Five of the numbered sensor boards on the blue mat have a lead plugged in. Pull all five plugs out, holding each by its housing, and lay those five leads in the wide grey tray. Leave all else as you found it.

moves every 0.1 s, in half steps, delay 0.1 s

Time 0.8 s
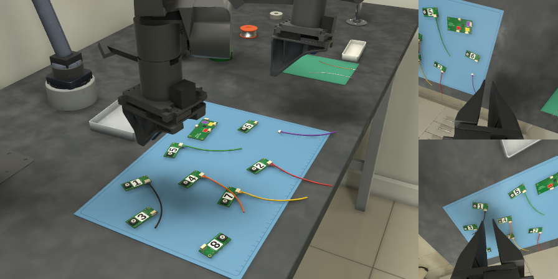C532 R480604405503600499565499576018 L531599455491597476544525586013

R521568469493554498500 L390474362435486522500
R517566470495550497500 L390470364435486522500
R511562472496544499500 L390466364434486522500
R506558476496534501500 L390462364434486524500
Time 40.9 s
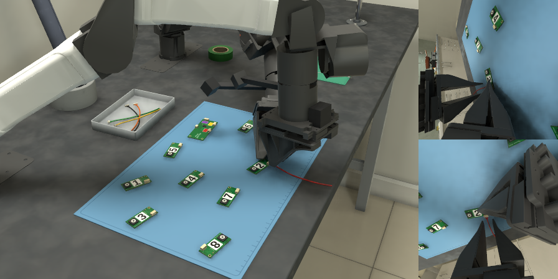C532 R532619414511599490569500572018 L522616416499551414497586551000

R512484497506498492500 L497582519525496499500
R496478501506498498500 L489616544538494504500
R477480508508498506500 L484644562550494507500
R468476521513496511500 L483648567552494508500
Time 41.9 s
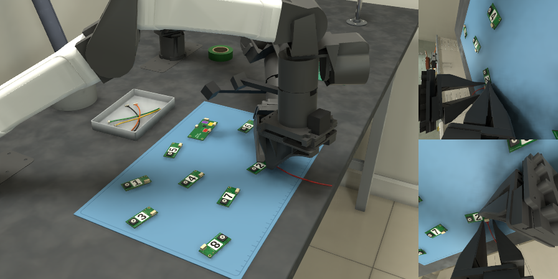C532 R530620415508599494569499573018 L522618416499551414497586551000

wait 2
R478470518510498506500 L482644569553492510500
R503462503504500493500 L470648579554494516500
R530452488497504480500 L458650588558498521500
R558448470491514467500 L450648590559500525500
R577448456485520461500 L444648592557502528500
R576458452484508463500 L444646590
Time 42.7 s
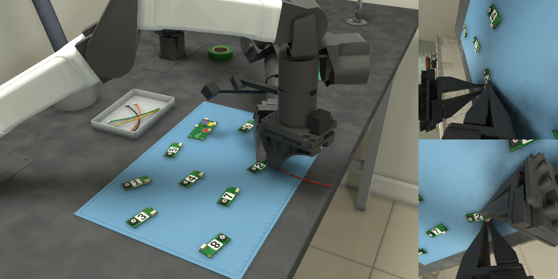C532 R532620414510599492570499572008 L521618416498552414497586552000

R560470454484492471500 L444646590
R544476463486486479500
hold
hold
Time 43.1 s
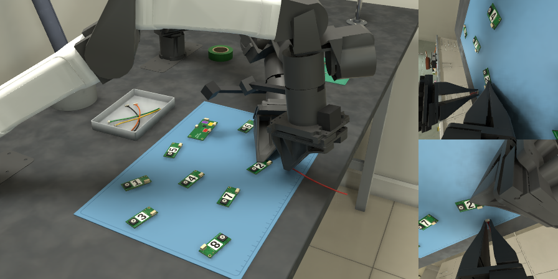C532 R537618410519597486569497572008 L521618416498552414497586552000

hold
hold
R515484488
R505472495496500495500 L451628580552502523500
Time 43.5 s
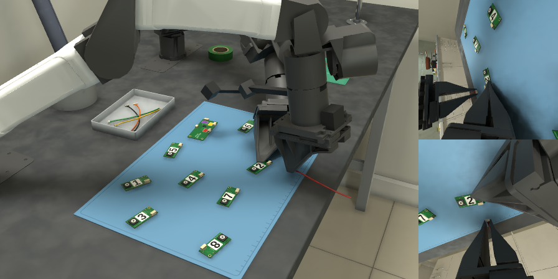C532 R538618409520597486567497574008 L521618416498552414497586552000

R484446509498500499500 L463588556539502514500
R467416524500496500500 L476544542525504510500
R458384536504484499500 L486498539514506506500
R457364549504472491500 L494468555508508506500
R463366562505458480500 L501452587508510506500
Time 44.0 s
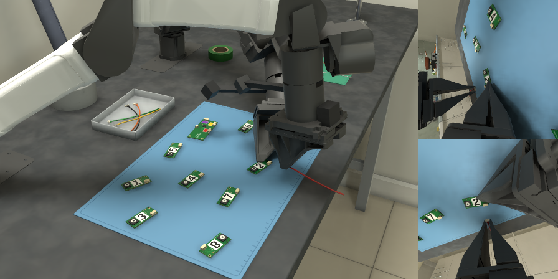C532 R534613411517598486565499576008 L522616417498552415497585552000

R455388570504446478500 L502438612505510505510
R432428577503442482500 L503426626503508503500
R420466578501440489500 L494424628503508503540
R405490578501438496500 L479430626504510505539
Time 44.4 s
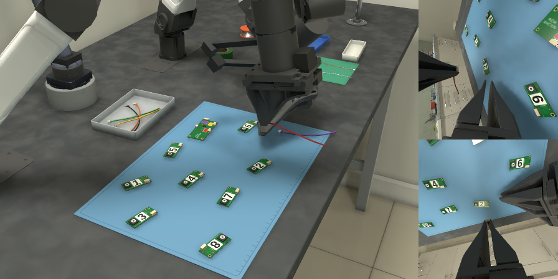C532 R525600419524597491549496587008 L525608430498553416496584553021

R396496576501438498500 L472436616504510507540
R392490573501440498500 L471444599502508506526
R389484572503440495500 L476450579501506504500
R389480572503442495500 L482458557498504501500
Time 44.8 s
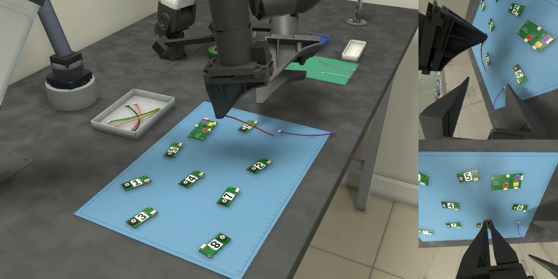C532 R505603430519598496522500598008 L526596445498553415497585553075

R390484574503442495500 L487470537498502499500
R388488574504442499500
R386490575504444499500
R384492575504444501500
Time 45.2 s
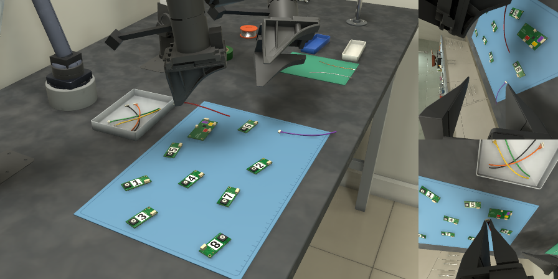C532 R487602441518598500495500600008 L526592448499551414498586551075

R384492577506446498500 L485500514
R388494583509450495500
R402510583512458491500
R424534577516474489500
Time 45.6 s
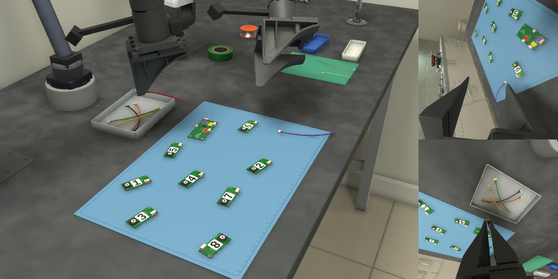C532 R469603451516599505470500595008 L526592448499552414498586552075

R446564560514488492500
R466592534508498500500
R479598514501502504500
R484582502498504507500
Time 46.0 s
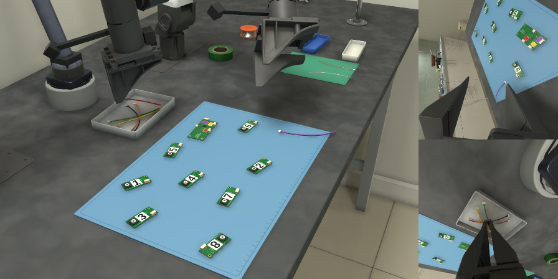C532 R461611456515599507463499593008 L526592448499552414498586552075

R487564497494502508500
R489542499
R492524502
R495516505501502502500
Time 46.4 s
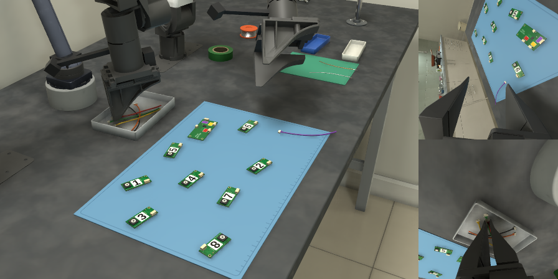C532 R459619455512599504464500593008 L526592448499552414498586552075

hold
hold
hold
R486494502501500504510
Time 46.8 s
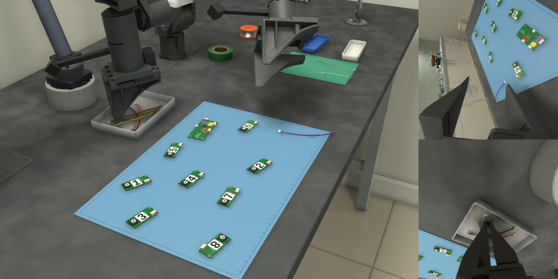C532 R459619455512599505464500593008 L526593448499552414498586552075

R479472498502500506500
R470448488496500509500
R460424476494498514500
R468388467493496512500
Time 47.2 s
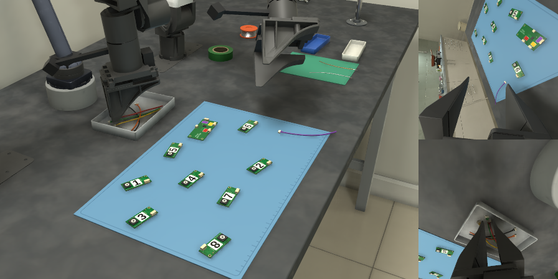C532 R457617453509600502464501593018 L526593448499552414498586552075

R480364458498492507523
R489362439501488504500
R491376413502486501525
R485402384501488504500
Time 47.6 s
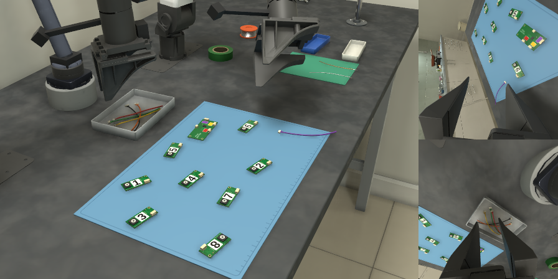C532 R458600448509599503462500593063 L526593448499552414498586552075

R477426370498488507512
R484436380501490504500
R491440401502494499500
R495452431505496496500
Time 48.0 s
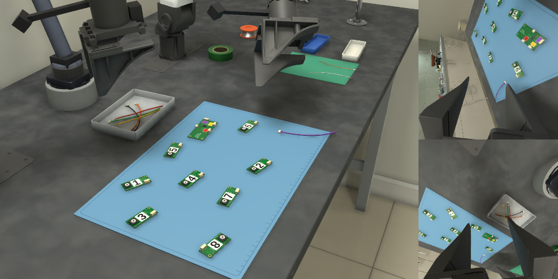C532 R458591433511599503463501593075 L526593449499552414498586552075

R500462461505498496500
R502470483507498494500
hold
hold
